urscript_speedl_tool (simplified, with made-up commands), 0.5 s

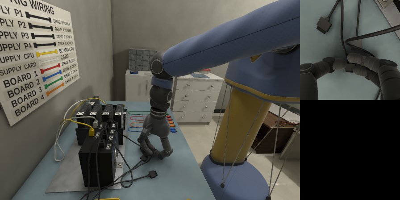R 42 428 418, -3 100 -5, -79 1 61, 8, tips 0 -19 158, 15 4 159, -15 19 160. Base. Camera 1231, 3 41 91, 100 -7 0

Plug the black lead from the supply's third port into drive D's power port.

speedl(in_tool([0.000, 0.000, -0.009, 0.00, 0.00, 0.00]), a=5)
rq_move(255)
set_thumb([0.000, 0.000, 0.000])
set_index([0.000, -0.002, -0.001])
set_middle([0.000, 0.000, 0.000])
set_base([0.000, 0.000, 0.000])
